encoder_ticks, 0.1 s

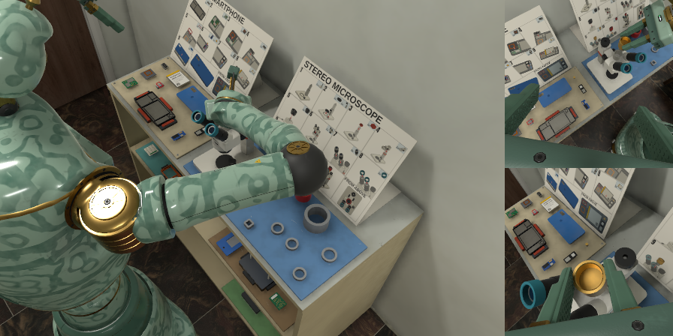R joints 105 42 -115 116 57 -37 -117, 520 -74 273, 52 52 -67, 72 -70 1, 34. L joints 93 54 -51 118 130 -106 -143, 453 175 496, 40 -46 -80, -85 -50 -14, 110. Torso joints 367. Base. Camera -123 -657 1139, 48 37 -80, 61 -79 0
3237,2531,737,3369,2697,1623,721,34,3105,2658,1473,3387,3523,837,423,110,367,0,0,2048

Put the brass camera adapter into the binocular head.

3211,2511,751,3361,2668,1607,753,0,3105,2658,1474,3387,3523,838,423,110,367,0,0,2048
